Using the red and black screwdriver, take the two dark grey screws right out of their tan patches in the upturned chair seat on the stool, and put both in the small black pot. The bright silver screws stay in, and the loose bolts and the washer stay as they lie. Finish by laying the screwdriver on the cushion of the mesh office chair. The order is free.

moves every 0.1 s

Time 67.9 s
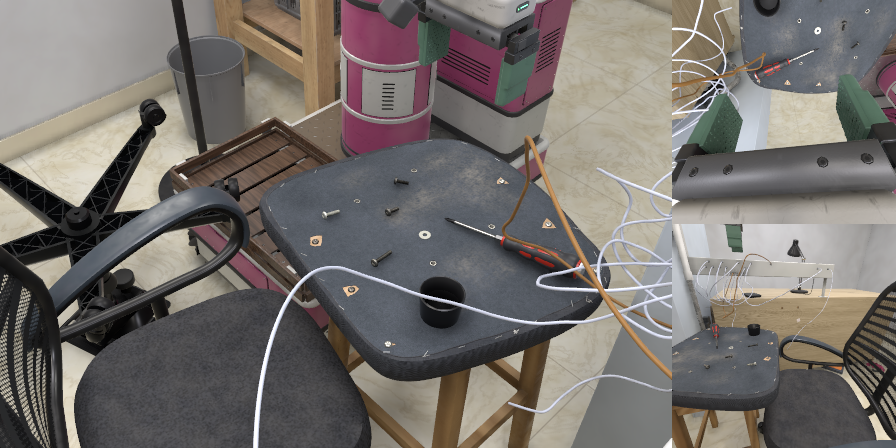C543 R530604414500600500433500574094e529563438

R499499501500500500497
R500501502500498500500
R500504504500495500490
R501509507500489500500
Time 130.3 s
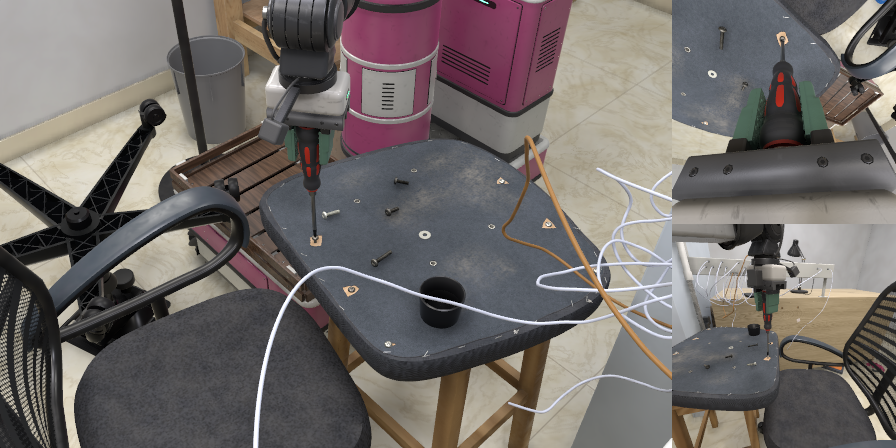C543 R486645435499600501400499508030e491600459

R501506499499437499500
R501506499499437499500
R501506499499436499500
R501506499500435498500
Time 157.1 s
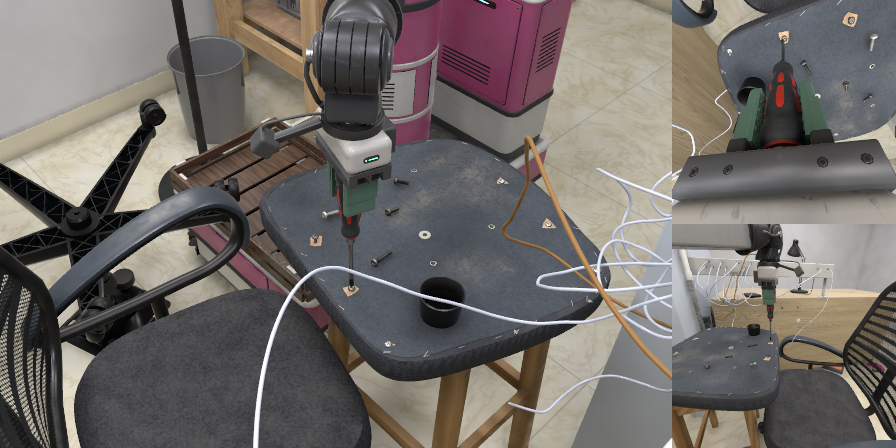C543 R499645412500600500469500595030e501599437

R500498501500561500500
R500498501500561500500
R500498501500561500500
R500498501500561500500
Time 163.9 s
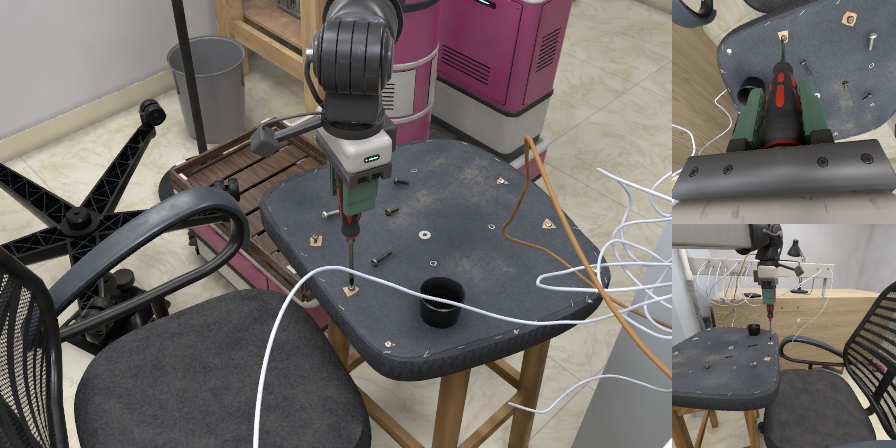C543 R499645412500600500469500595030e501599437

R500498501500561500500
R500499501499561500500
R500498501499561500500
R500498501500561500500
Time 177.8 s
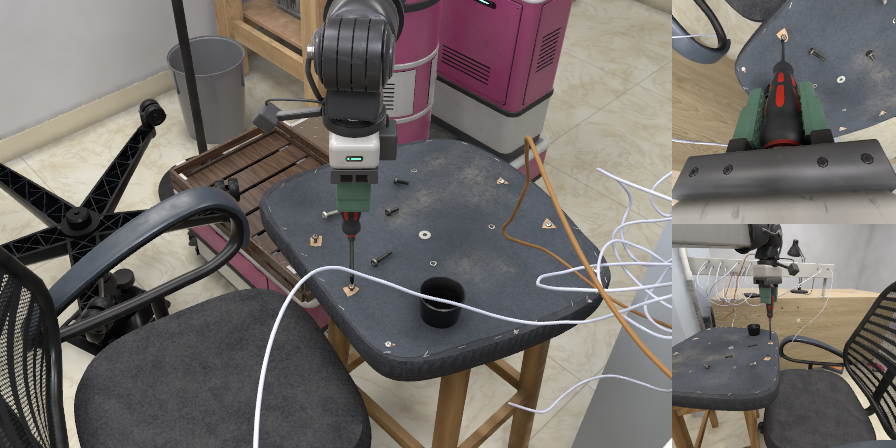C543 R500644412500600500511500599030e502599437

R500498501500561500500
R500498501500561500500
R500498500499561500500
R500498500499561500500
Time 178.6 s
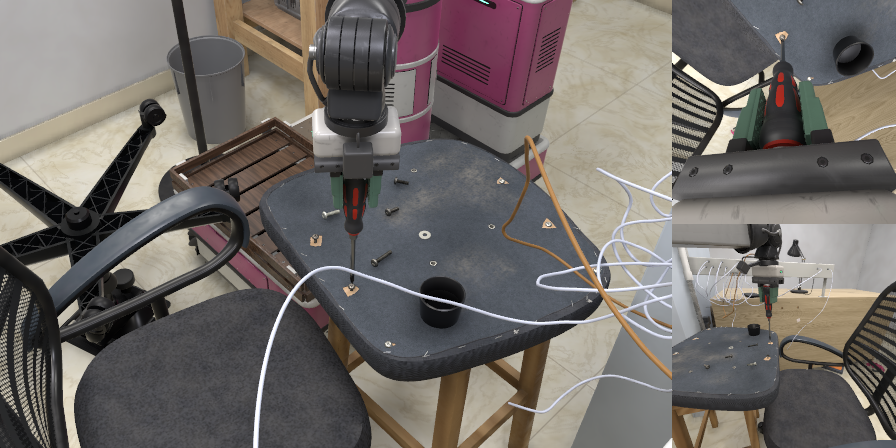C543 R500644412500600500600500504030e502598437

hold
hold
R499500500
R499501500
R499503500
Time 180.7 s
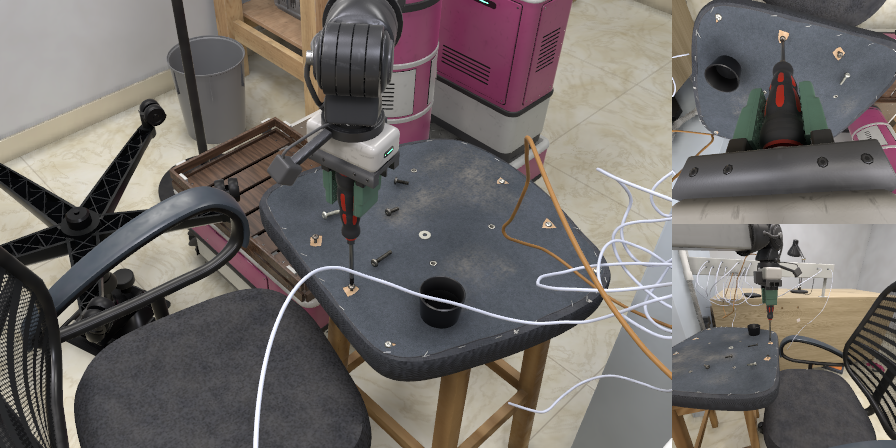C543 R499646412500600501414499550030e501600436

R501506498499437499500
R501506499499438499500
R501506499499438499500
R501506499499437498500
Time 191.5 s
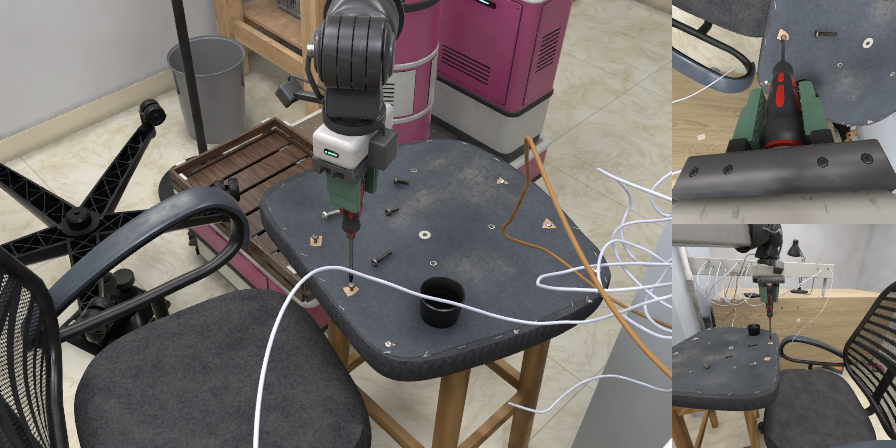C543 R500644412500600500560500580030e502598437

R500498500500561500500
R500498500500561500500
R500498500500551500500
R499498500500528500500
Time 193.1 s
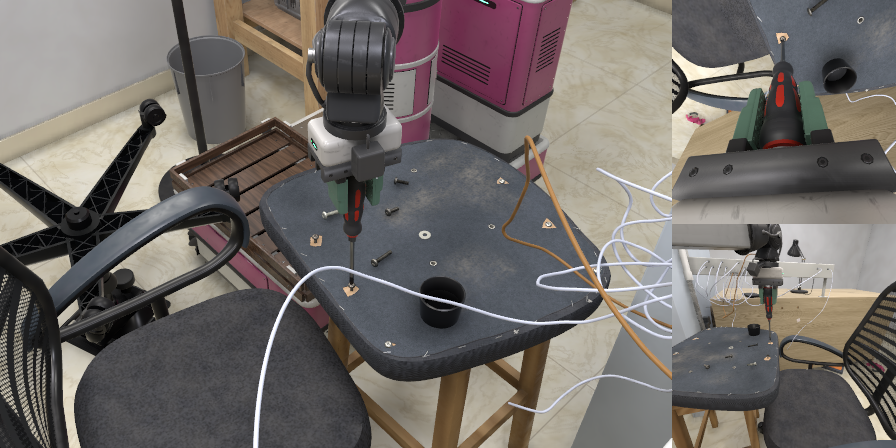C543 R500645412500600500588500547030e502599437

R499506500500438500500
R499506500500437500500
R498506500500437500500
R498506500499437499500
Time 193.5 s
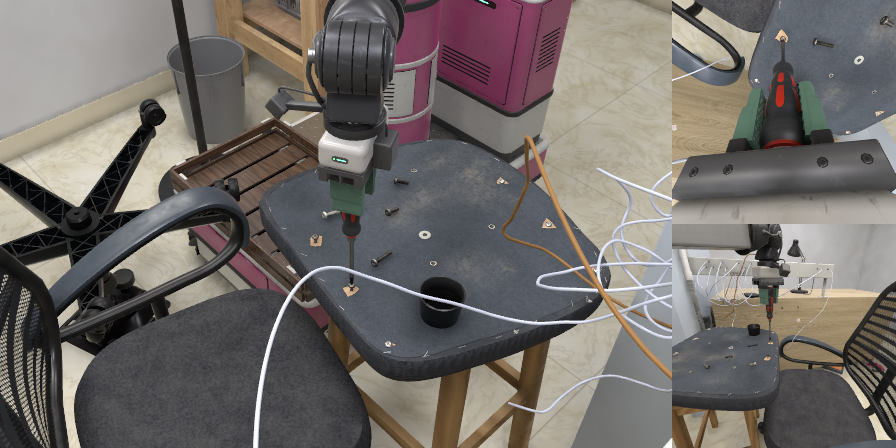C543 R500645412500600501523499597030e502599437

R498506500499437499500
R499506499499437500500
R500506498500437500500
R500506498499437500500
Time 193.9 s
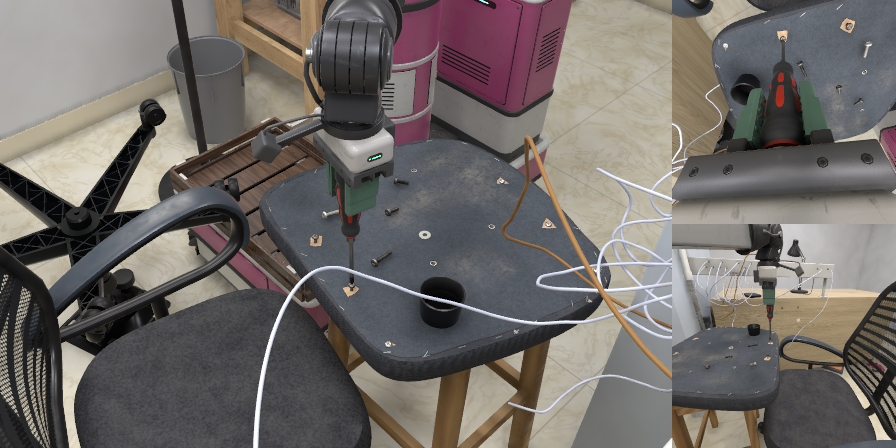C543 R499645412500600501442499582030e501599437

R500506499499437499500
R500506499499437499500
R500506499499437499500
R501506499499438499500
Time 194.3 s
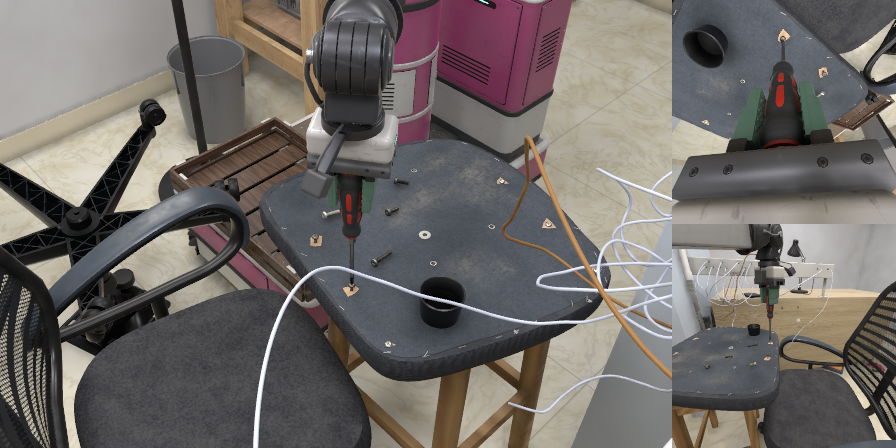C543 R499645412499600501400499510030e501599436

R501506499499438499500
R501506499500437499500
R501506499500437499500
R501506500500437499500
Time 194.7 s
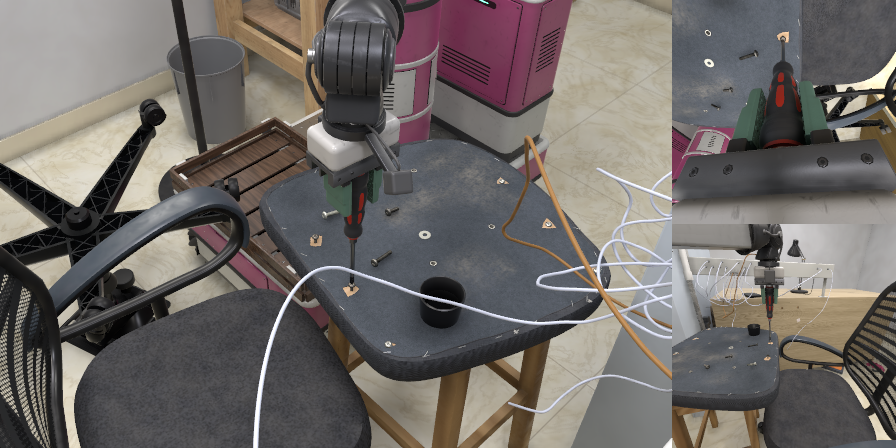C543 R500645411499600501427500432030e502599436

R501506500500437499500
R500506500500437498500
R500506500500437498500
R501506501500437499500
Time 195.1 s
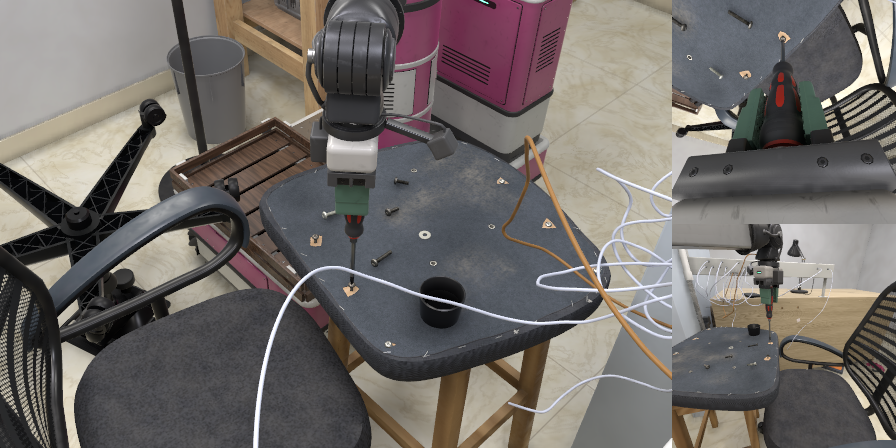C543 R500645411500600500503500400030e502599436

R501506501500437499500
R500506501500438499500
R500506501500438499500
R500506501500439499500
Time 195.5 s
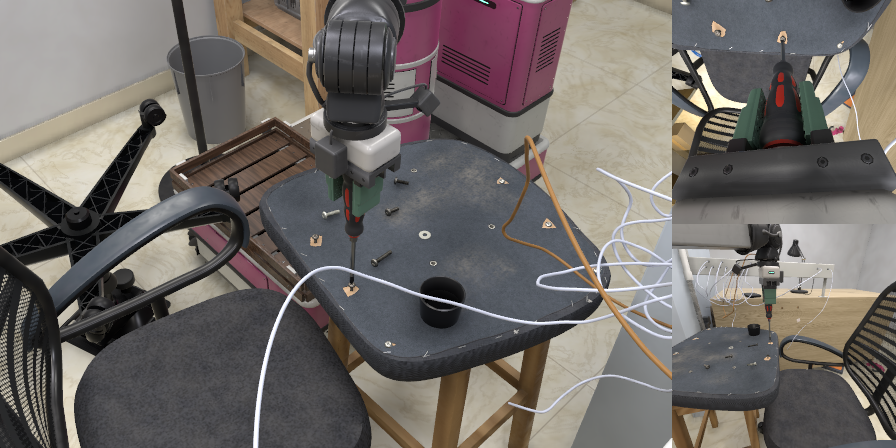C543 R500645412500600500577500437030e502599437

R500506501500455499500
R499506501500478499500
R500506501500494500500
hold
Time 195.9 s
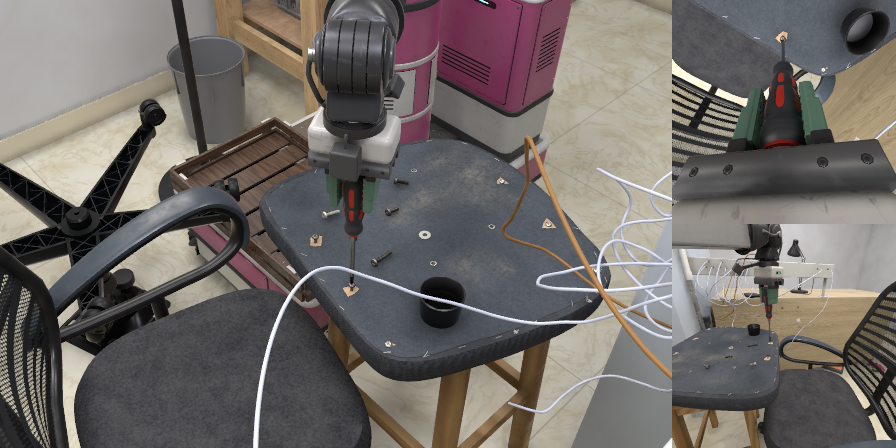C543 R500645412500600500596500472030e502599437

hold
R499504500
R499502500
R499496501500504499500
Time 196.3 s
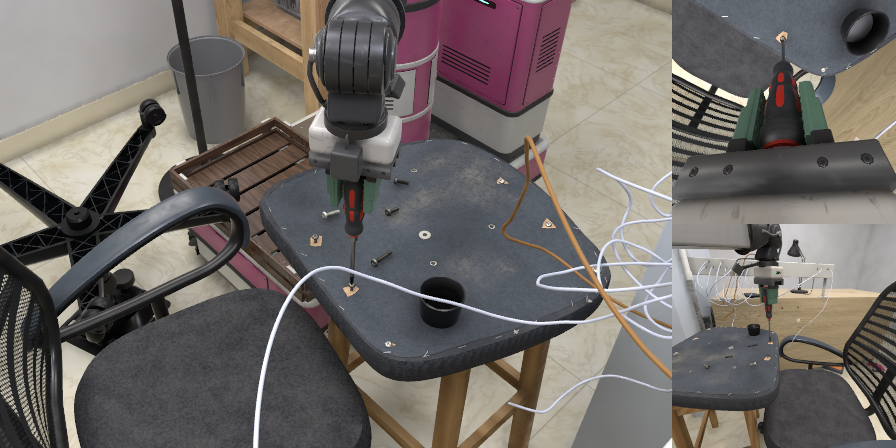C543 R500645412500600500596500472030e502599437

R497490501500510500500
R488486503500522500500
R477487506500534500500
R463493510500545500500
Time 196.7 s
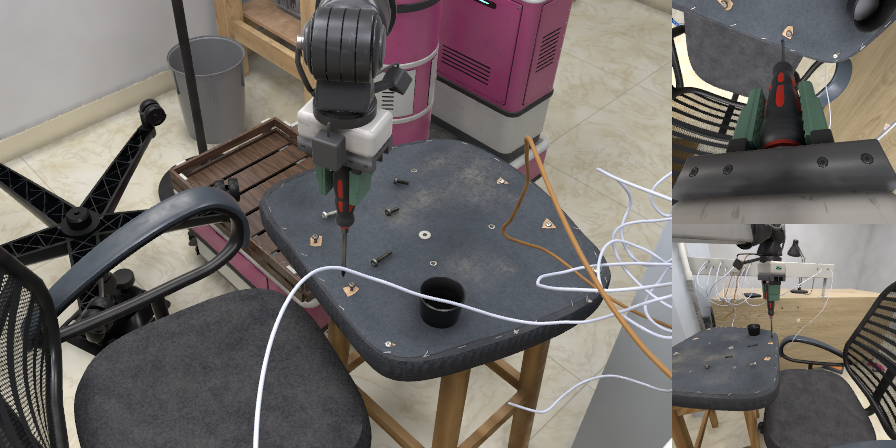C543 R496641413500600500584500446030e498596438

R452499512500550500500
R445502513500553500500
R443503514500553500500
R443504514500553500500
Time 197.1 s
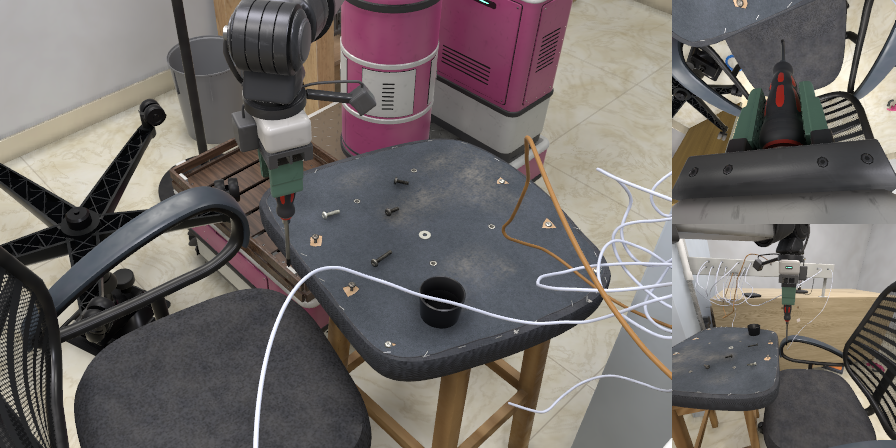C543 R475642418500600500528500404030e480597442

R445506513500553500500
R450511511502552500500
R458518507503551499500
R470529501506549498500
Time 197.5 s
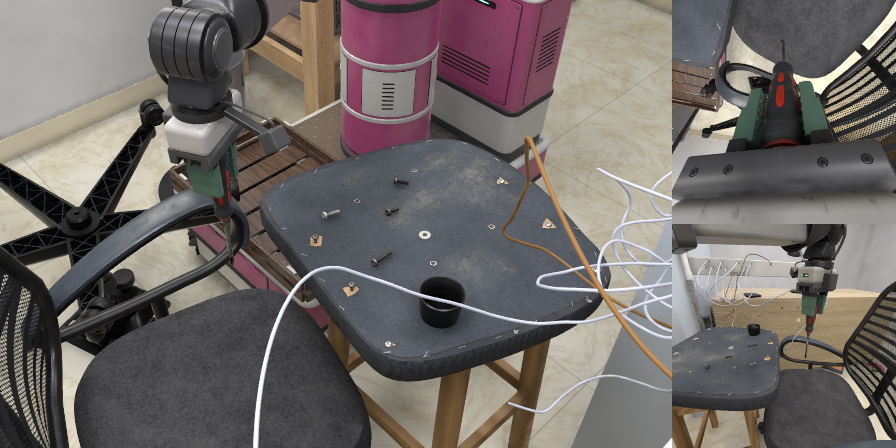C543 R455647422502600502457502410030e462601445

R480539495508548498500
R487546491510547498500
R490548490511547498500
R491549490512546499500
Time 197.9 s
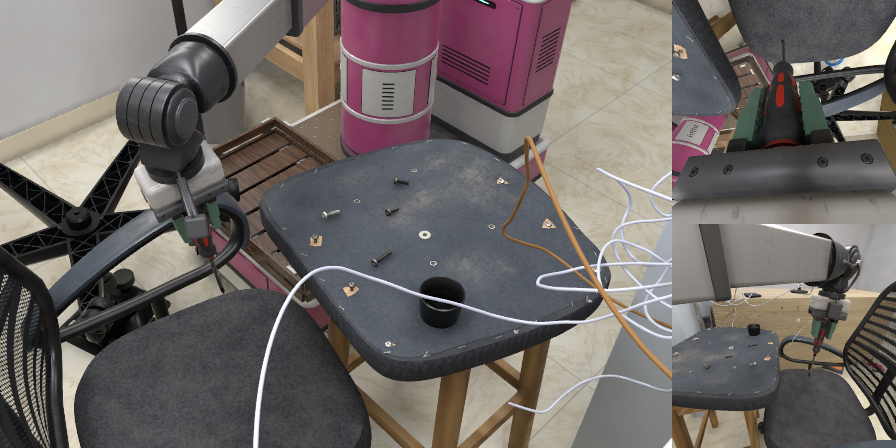C543 R449665419509599511411513457030e452617437

R492549490514545500500
R492549490515545502500
R492548490515545503500
R491546490515543504500
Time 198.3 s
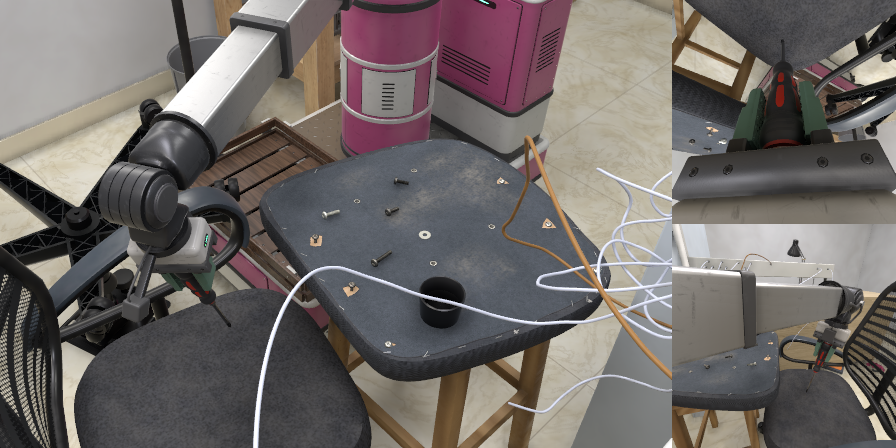C543 R446686415518596523403513521030e445637427

R492542491515538505500
R494532493512529504500
R496520496508519503500
R497508499504509501500
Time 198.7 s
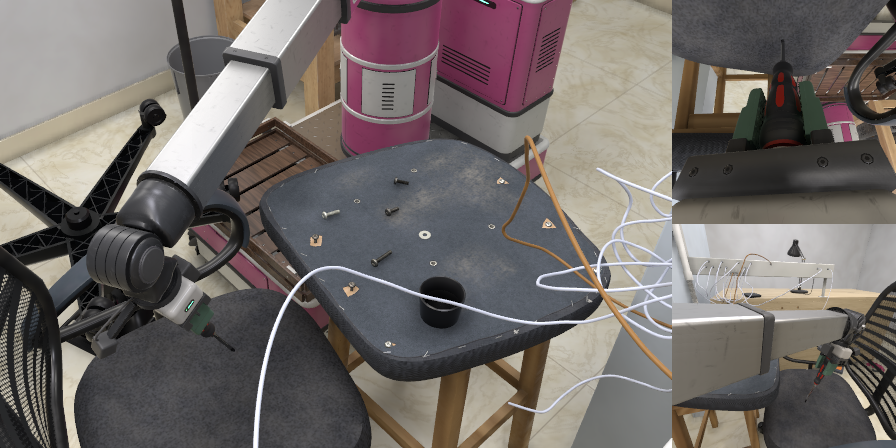C543 R443700412524592530420501560030e440652421

hold
R499498500500501500500
hold
hold
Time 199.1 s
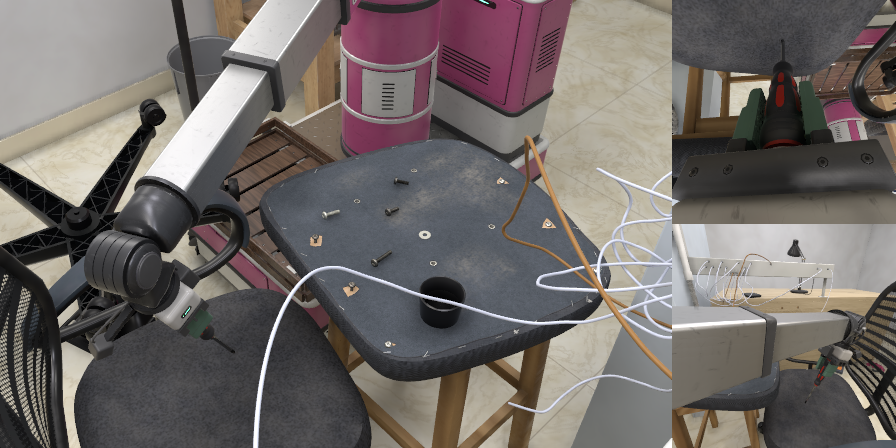C543 R443701411525592530422500563030e439653420

hold
R500501500500499500508
R500505500
R499512500
R497516498499500501500
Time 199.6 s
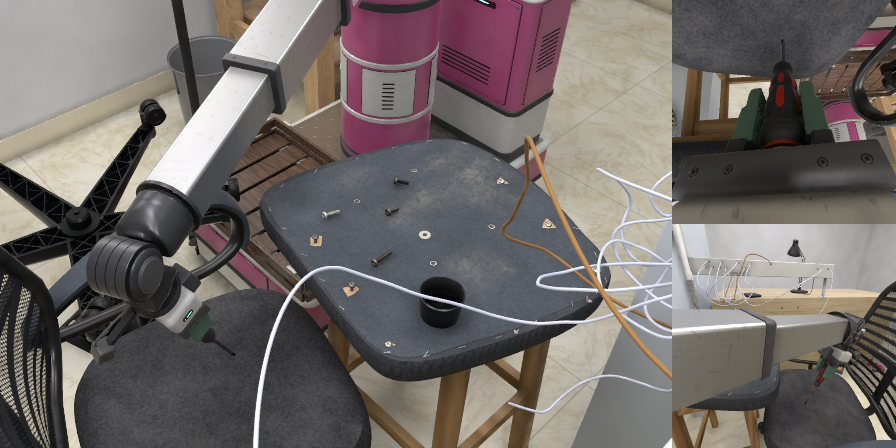C543 R443703411524592531422500562031e440655420

R492518492497500502500
R488518485495500504500
R483518479493500505500
R479523474490500508508
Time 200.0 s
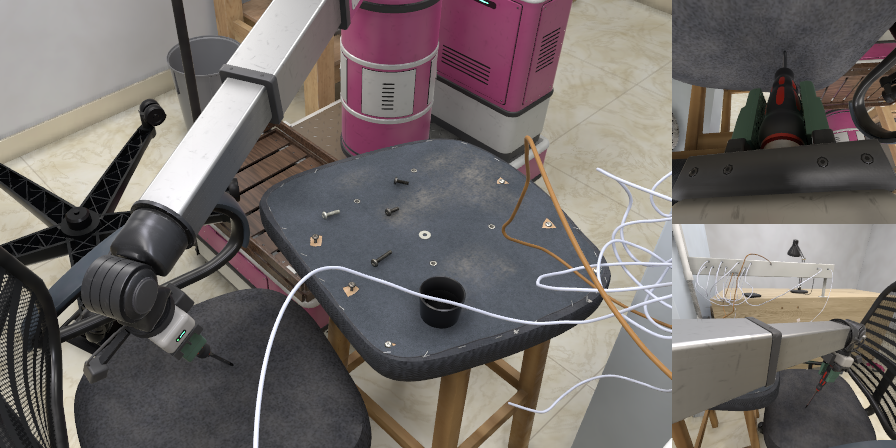C543 R439711406521594526422500562032e437661416

R479524475489500509500
R481524477490500508500
R483527479491500507500
R484529481491500507500
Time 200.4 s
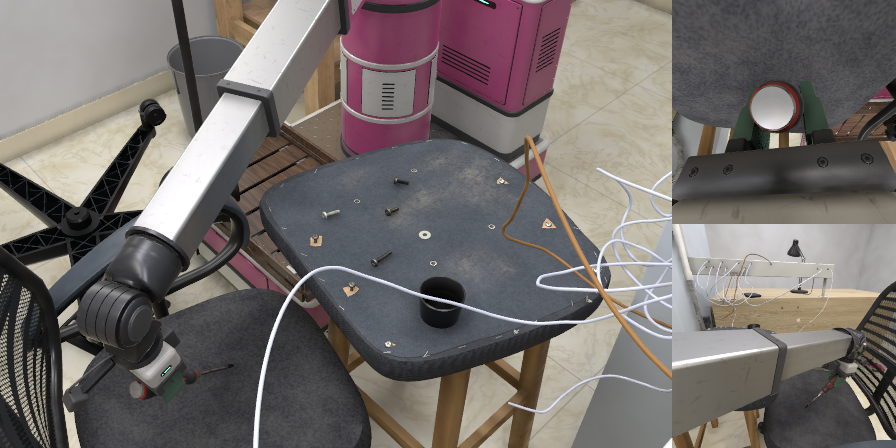C543 R431722396510599513422500562032e435669413

R486530483491500507500
R488530486491500507500
R491527490494500505500
R494522493496500503500
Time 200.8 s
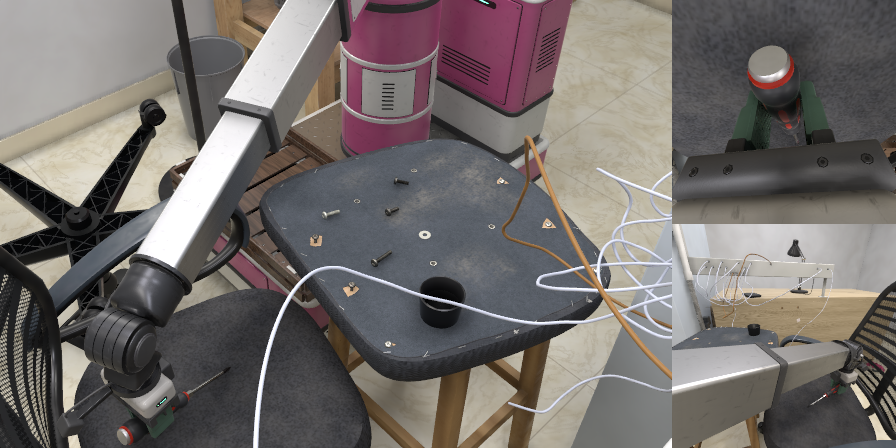C543 R426734390501600502422500562031e434679413

R496518495
R498514498
R499509499
R499505500499500500517
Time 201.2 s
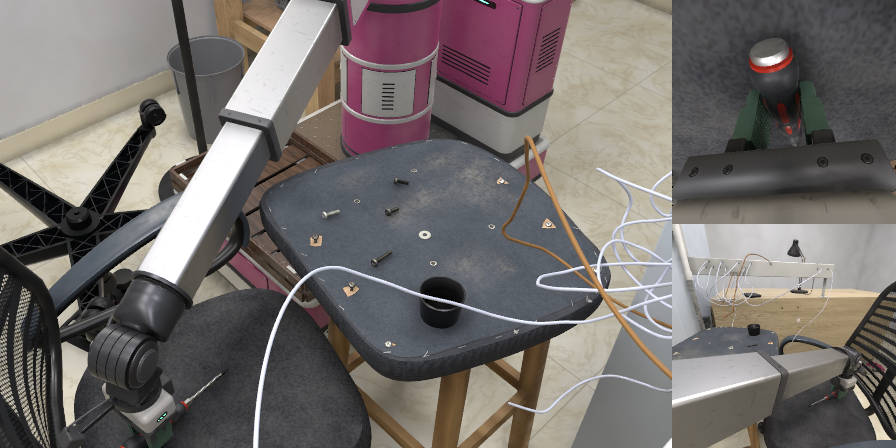C543 R425740389500600500422500562031e433685412

R499504500
hold
hold
hold
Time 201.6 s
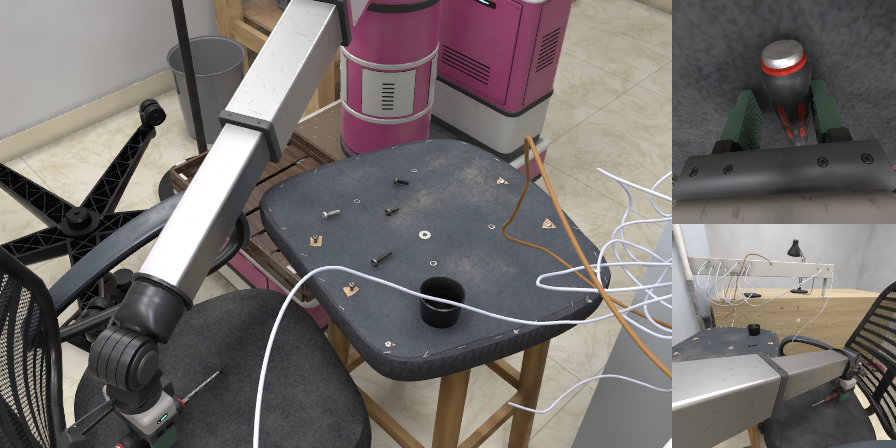C543 R425742389500600500422500562048e433686412

hold
hold
R500499500
R501499500
hold
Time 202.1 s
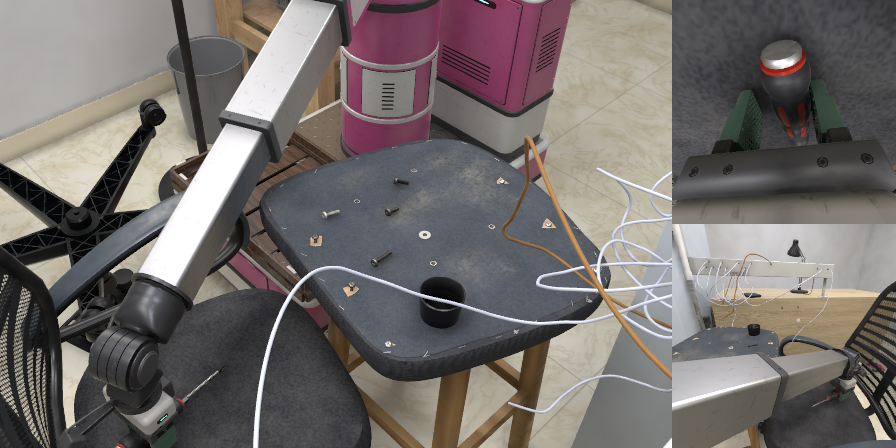C543 R425742389500600500422500562048e433686412

hold
hold
hold
hold
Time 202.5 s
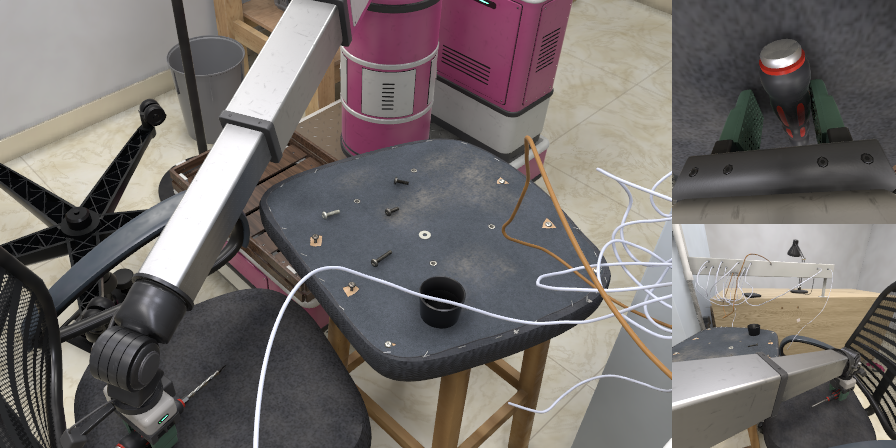C543 R425742389500600500422500562048e434686412

R500495500
R500490500
R500482501
R501474502500499500497
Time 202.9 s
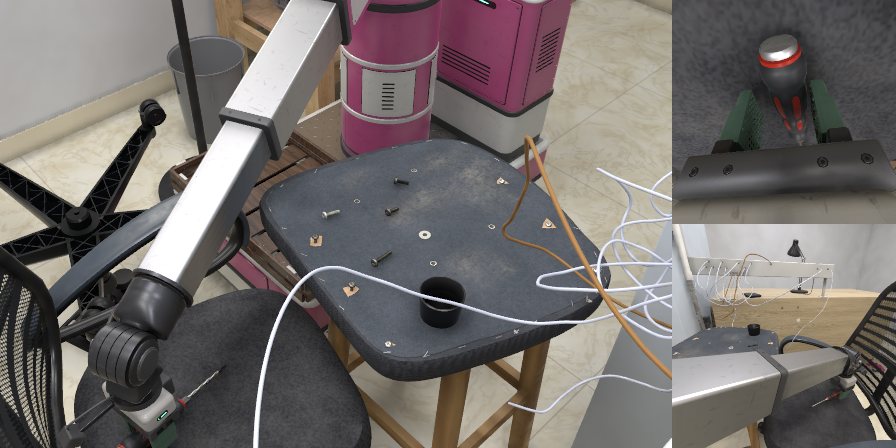C543 R425738389500600500422500562048e434683412

R504464504500496500500
R508456506500492500500
R513449510500488500495
R517445514500484500490
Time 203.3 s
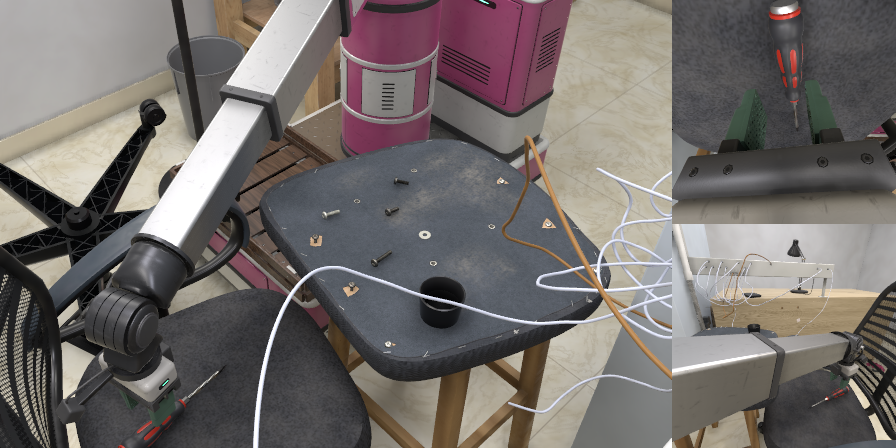C543 R428724391500600500417500556040e437668415

R521442517500481500500
R522441518500479500495
R523440518500478500500
R525442518500478500496
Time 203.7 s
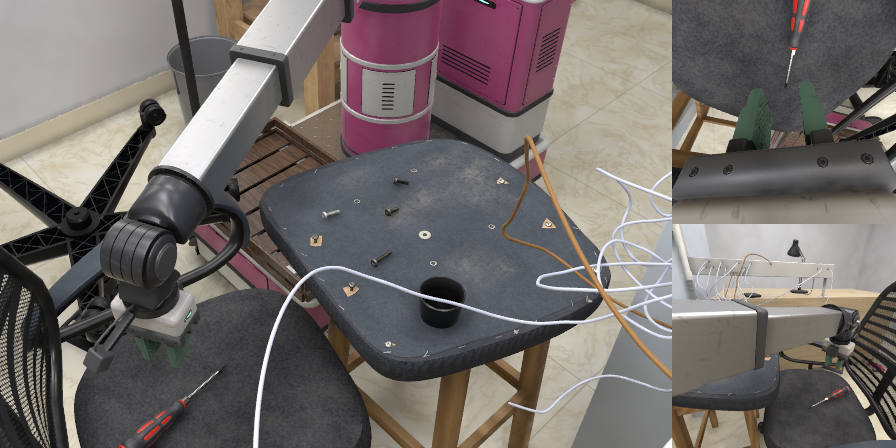C543 R437698398500600500404500528030e445647422

R529448521500477500500
R533455525500476500500
R539462530500474500500
R544469533501473500500
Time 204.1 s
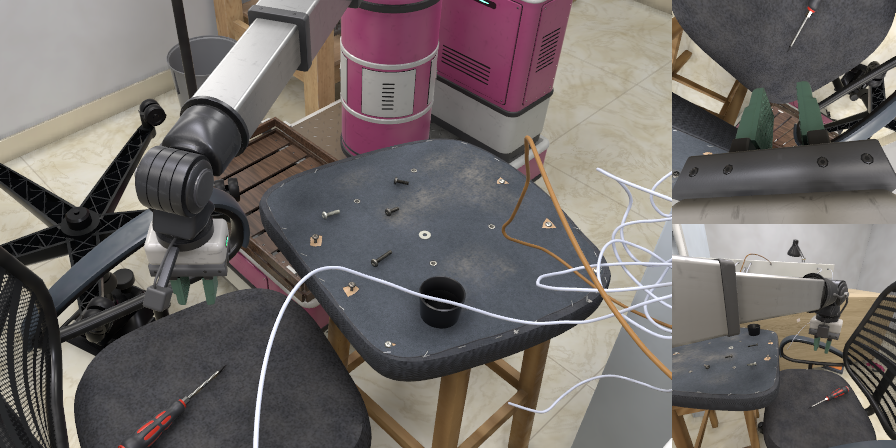C543 R451680408500600499400500495026e458630432

R547474535501472500500
R546479535500474499500
R543485533500478499500
R539492530500484499500
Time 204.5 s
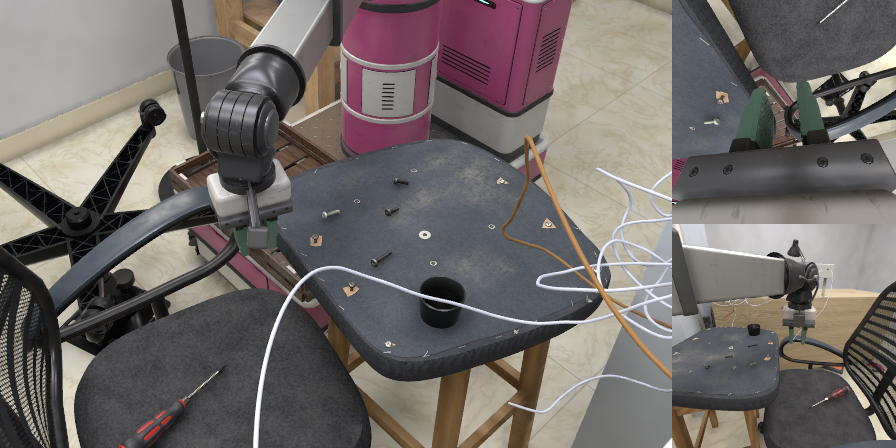C543 R469671422500600500409500460026e475622447

R535501526500490500500
R530507523
R525510520500499500500
R520510516
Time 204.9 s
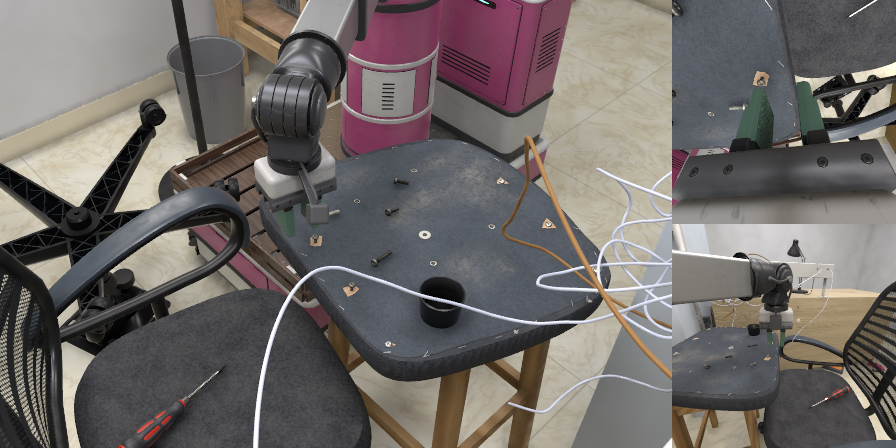C543 R482673432500600500413500451026e487624457

R514507511
R509504507
hold
hold
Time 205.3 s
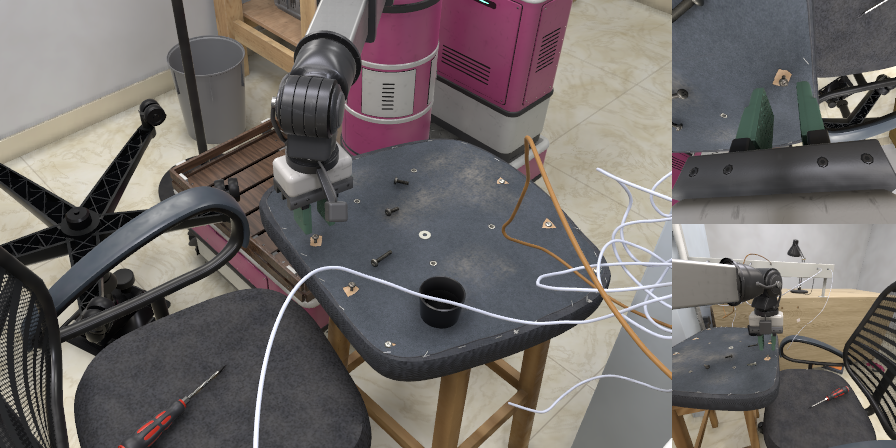C543 R487676435500600500413500451026e491626460

R499499500
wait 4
R499499501
hold
hold
R499499500
hold
hold
R500502500
